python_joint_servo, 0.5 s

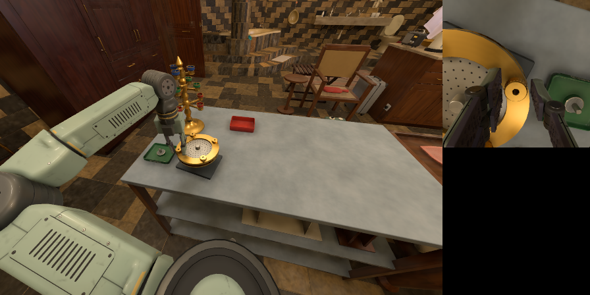R joints -74 102 76 107 73 100 -36, 661 142 121, 0 -1 -100, 1 100 -1, 33. Torso joints 591. Base. Head -3 44. Camera 238 -5 525, 72 -4 -69, -5 -100 0
arm.servo_j([-1.285, 1.789, 1.319, 1.868, 1.276, 1.739, -0.621])
arm.gripper.move(0.033)
torso.move(0.591)
base.move(0.000, 0.000, 0.000)
head.move(-0.055, 0.766)

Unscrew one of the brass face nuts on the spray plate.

arm.servo_j([-1.284, 1.803, 1.329, 1.866, 1.271, 1.734, 0.564])
head.move(-0.056, 0.765)
